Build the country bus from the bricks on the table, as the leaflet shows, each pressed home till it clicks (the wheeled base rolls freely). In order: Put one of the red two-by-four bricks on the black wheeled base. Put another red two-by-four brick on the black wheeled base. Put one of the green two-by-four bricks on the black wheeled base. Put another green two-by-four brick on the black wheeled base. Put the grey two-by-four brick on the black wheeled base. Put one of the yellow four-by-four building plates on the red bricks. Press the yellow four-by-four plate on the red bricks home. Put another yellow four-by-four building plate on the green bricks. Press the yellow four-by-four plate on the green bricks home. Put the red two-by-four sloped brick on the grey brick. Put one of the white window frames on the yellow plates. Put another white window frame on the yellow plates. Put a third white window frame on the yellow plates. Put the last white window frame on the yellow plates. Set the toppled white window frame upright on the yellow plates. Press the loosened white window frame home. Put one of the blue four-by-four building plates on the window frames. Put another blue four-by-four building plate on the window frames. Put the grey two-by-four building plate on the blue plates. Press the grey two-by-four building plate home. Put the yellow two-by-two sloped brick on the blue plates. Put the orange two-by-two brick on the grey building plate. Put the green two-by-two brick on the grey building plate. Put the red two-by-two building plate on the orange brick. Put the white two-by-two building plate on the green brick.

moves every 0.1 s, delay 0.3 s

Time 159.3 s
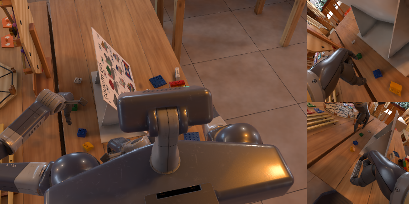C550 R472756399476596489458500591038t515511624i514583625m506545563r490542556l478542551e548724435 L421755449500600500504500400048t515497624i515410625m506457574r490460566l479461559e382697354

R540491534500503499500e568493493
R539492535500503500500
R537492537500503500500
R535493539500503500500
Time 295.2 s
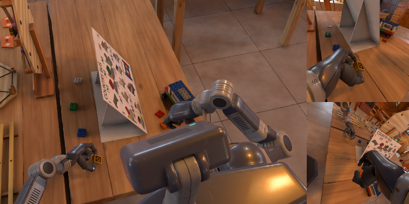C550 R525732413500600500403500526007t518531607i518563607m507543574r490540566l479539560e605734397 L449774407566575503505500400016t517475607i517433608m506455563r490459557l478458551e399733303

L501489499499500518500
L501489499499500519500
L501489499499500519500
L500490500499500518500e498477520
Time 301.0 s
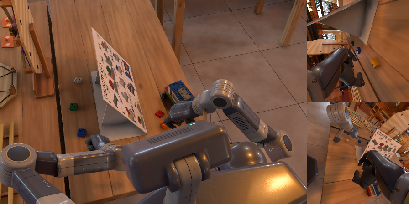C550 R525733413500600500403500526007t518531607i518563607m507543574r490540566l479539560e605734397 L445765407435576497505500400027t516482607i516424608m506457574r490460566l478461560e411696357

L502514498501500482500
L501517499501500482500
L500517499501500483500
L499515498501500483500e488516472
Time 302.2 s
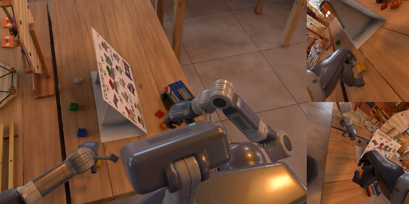C550 R525732413500600500403500526007t518531607i518563607m507543574r490540566l479539560e605734397 L448777407499600500506500400028t516483607i516424608m506457574r490460566l478461560e394710326

L500501500t500496500i500504500
L499507500t501488500i501512500
L498512501i501512500
L498511501t501492500i501505500
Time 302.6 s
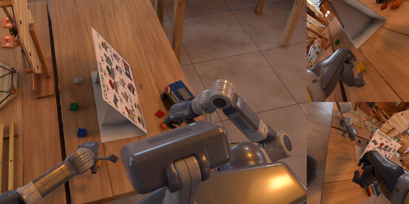C550 R525732413500600500403500526007t518531607i518563607m507543574r490540566l479539560e605734397 L448777407500600500506500400028t516483607i516424608m506457574r490460566l478461560e394710325

L500508500t501500500i500501499
L500507499t500500498i501506497m500500499r500500499l501499499
Lt500495497i502512495m500500497r500500497l501500497
Lt500490496i502514494l501500497
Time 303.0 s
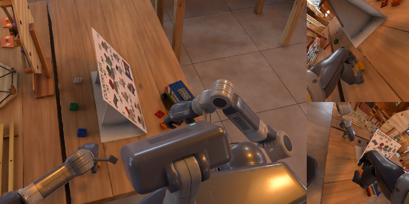C550 R525732413500600500403500526007t518531607i518563607m507543574r490540566l479539560e605734397 L447780407500600501505501400016t517475607i517433608m506457574r490460566l478461560e394712325

Li502513495m500500497r500500497l501500497
Lt501487495i503515494m500500497r500500497l501499497
Li503516494m500500497r500500497
L500498499m500500497r500500497l500500498
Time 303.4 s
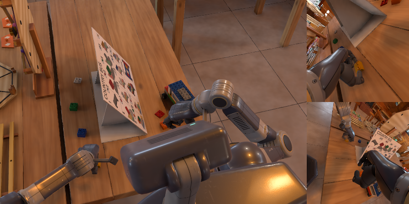C550 R525733413500600500403500526007t518531607i518563607m507543574r490540566l479539560e605734397 L447782407500600500506500400016t517476607i517433607m506457571r490460563l479461557e395713325

L501494499m500500497r500500497l500500498
L501487499500501500500
L501479498500503500500t500487494m500500497r500499498l500499498e497481501
L501469496500507500500
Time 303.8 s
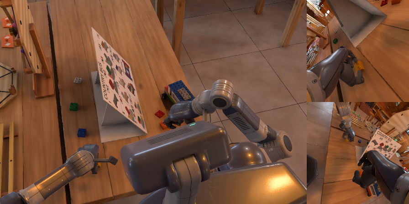C550 R525733413500600500403500526007t518531607i518563607m507543574r490540566l479539560e605734397 L447782407500600500506500400016t518476607i518434608m506457568r490460560l479460554e394713325

L502460494500511500500
L505455488500513500500m500499498r499499499l500499499
L508454482500514500500e497462485
L512457474500514500500e498465480
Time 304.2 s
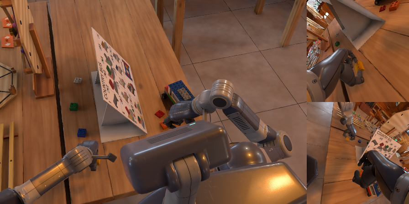C550 R525732413500600500403500526007t518531607i518563607m507543574r490540566l479539560e605734397 L448773407500600500500500400016t518476607i518434608m506456564r491460557l479460552e393706325

L514461468500514500500m500499500r500498499e498473474
L516466464499514500500e498481472
L517470463499514499500e498493472
L516475465499514499500e497508475
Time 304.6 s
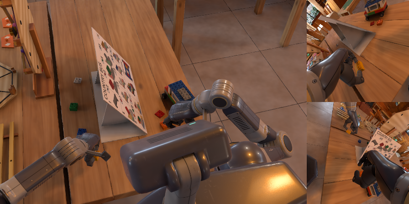C550 R525733413500600500403500526007t518531607i518563607m507543574r490540566l479539560e605734397 L451754399499600501480501402016t518476607i518434609m506455563r490459556l478459551e391690318

L514479469500513500500e498510480
L510484477500511500500e499505485
L507489484499509499500
L504494492499505499500
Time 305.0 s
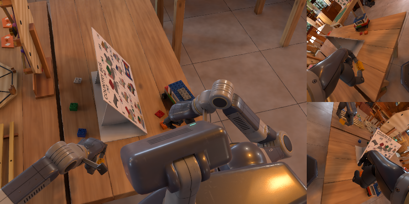C550 R525732413500600500403500526007t518531607i518563607m507543574r490540566l479539560e605734397 L459739383500600501458500409016t518476607i518434609m506455563r490457556l478459551e390687303

hold
hold
hold
hold
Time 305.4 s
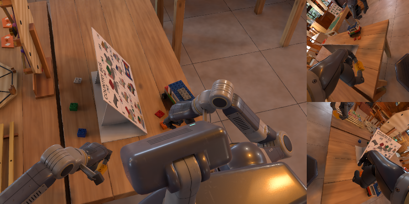C550 R525732413500600500403500526007t518531607i518563607m507543574r490540566l479539560e605734397 L461735377500600501448500414016t518476607i518434609m506455563r490457556l478459551e390688301

B501498496
B504492484
B508483467
B511474451
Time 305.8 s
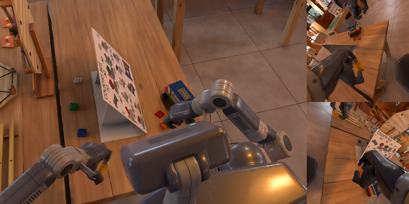C550 R525732413500600500404500526007t518531607i518563607m507543574r490540566l479539560e606734397 L461735377500600500448500415016t518476607i518434609m506455563r490457556l478459551e390688302

B513468440
B514466435
L502499498500500501500 B514466435
B513468440
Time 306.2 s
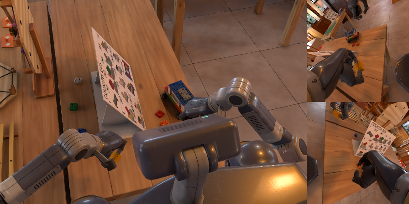C550 R542732419501600500407501537007t518531607i518563607m507543574r490540566l479539560e617734395 L475735390501600500439501421016t518476607i518434609m506455563r490457556l478459551e395688319

B511474450
B508482464
L497500498 B504490481
hold
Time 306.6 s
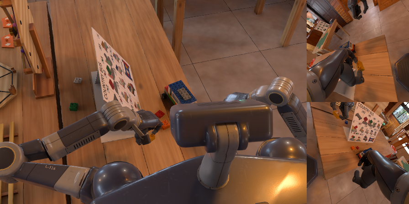C550 R574733424500600500416500554007t518531607i518563607m507543574r490540566l479539560e643734386 L502735409500600500425500434016t518476607i518434609m506455563r490457556l478459551e410688354

hold
hold
hold
hold
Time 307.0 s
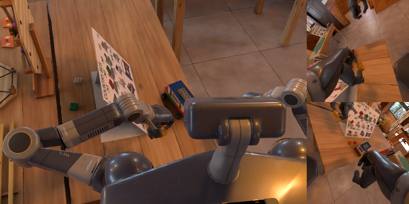C550 R582732424500600500418500558007t518531607i518563607m507543574r490540566l479539560e652734382 L509735413500600500422500438016t518476607i518434609m506455563r490457556l478459551e417688366

hold
hold
hold
L502501508
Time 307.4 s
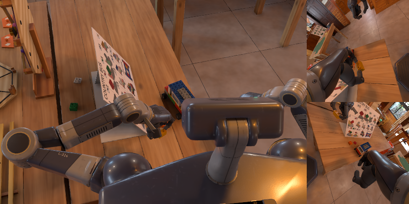C550 R582733424500600500418500558007t518531607i518563607m507543574r490540566l479539560e651734382 L509735413500600500422500437016t518476607i518434609m506455563r490457556l478459551e417688366

L505502518500501500500
L507503529500503500500
L509505538500503500500e512505530
L510505544500503500500e517504534
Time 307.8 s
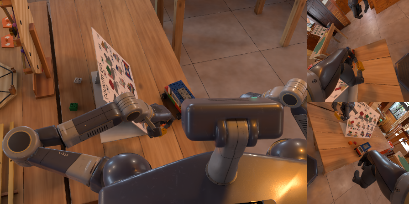C550 R581732424500600500418500558007t518531607i518563607m507543574r490540566l479539560e651734382 L510736415500600500422500438016t518476607i518434609m506455563r490457556l478459551e417688367

L511505547501503500500e519506534
L512506548501503500500e520509533
L512506548501504500500e524509533
L511506548501504500500
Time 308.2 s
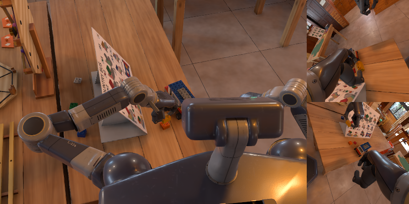C550 R582733424500600500418500558007t518531607i518563607m507543574r490540566l479539560e651734382 L514738433500600499419499441016t518476607i518434609m506455563r490457556l478459551e423690380

L511506549501503500500
L511506549501503500500e530510529
L512507548501503500500e532508527
L512508548501503500500e536508526
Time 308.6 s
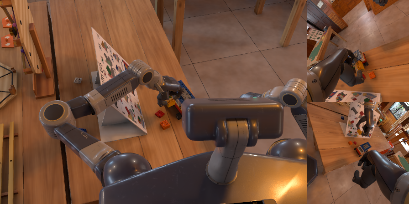C550 R582733424500600500418500558007t518531607i518563607m507543574r490540566l479539560e652734382 L519741454500600499416499446016t518476607i518434609m506455563r490457556l478459551e433694394

L511510547501503500500e539510524
L509511542501503500500
L507512534501503500500
L504513520
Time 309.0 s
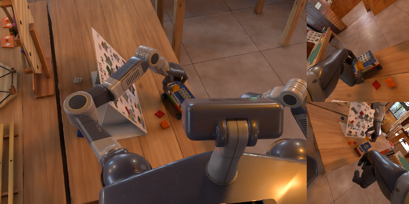C550 R582733424500600500418500558007t518531607i518563607m507543574r490540566l479539560e652734382 L524745476499600499413499450016t518476607i518434609m506455563r490457556l478459551e447698407

L502512509
L500507503501500499500
hold
L499499499501500500500
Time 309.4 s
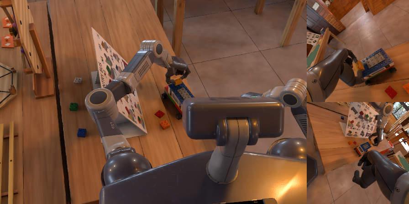C550 R582733424500600500418500558007t518531607i518563607m507543574r490540566l479539560e652734382 L527751489499600499412499453016t518476607i518434609m506455563r490457556l478459551e462702414

hold
hold
L499500501500501498500
L498502502500501497500
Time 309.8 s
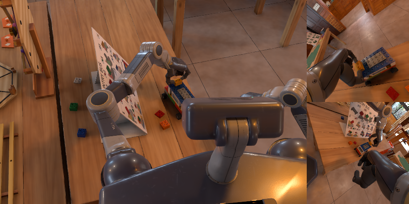C550 R582733424500600500418500558007t518531607i518563607m507543574r490540566l479539560e652734382 L528752489500600500412500453016t518476607i518434609m506455563r490457556l478459551e463704414

L499506501
L499507499
L500504498
L500502499
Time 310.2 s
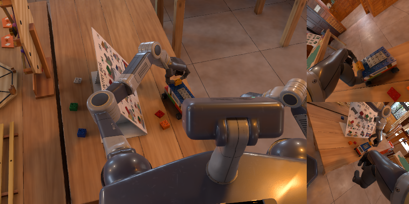C550 R582733424500600500418500558007t518531607i518563607m507543574r490540566l479539560e651734382 L527753490502600500411502454016t518476607i518434609m506455563r490457556l478459551e463705414

L500502499
L499503499
L499505499
L499508499
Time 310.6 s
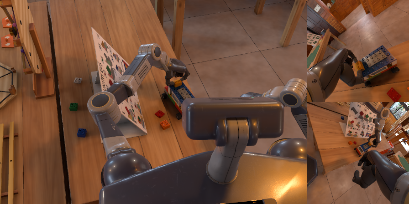C550 R582733424500600500418500558007t518531607i518563607m507543574r490540566l479539560e651734382 L528755490502600500411502454016t518476607i518434609m506455563r490457556l478459551e464706414

L500510498500500500500
L499511498
L499509499
L499508499499500502500
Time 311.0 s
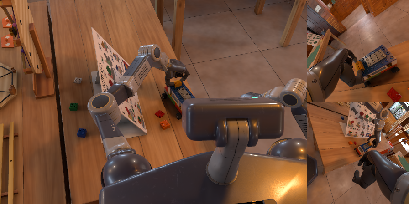C550 R582732424500600500418500558007t518531607i518563607m507543574r490540566l479539560e651734382 L527756490503600500411503454016t518476607i518434608m506455563r490457556l478459551e464707414

L500508499
hold
hold
hold
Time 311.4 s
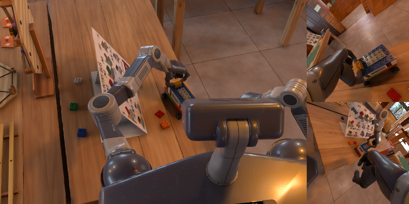C550 R582732424500600500418500558007t518531607i518563607m507543574r490540566l479539560e651734382 L527757490502600500411502454016t518476607i518434608m506455563r490457556l478459551e464707414

hold
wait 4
L500503498t499490497i501513495e501498501
L500500498t500496499i501505499e501495502
L499499499t500501500i501500500e501499501
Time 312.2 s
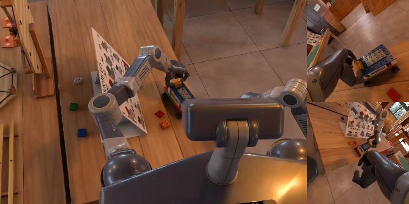C550 R582732424500600500418500558007t518531607i518563607m507543574r490540566l479539560e651734382 L527757490502600500411502454016t518475606i518434608m506455563r490457556l478459551e464707414

Lt500502500i500498500e501500501
Lt500504499i500497499
L500499499t500504500i500496500
L500496499500500500500t498507500i499491499m500501505r500501502l501502502
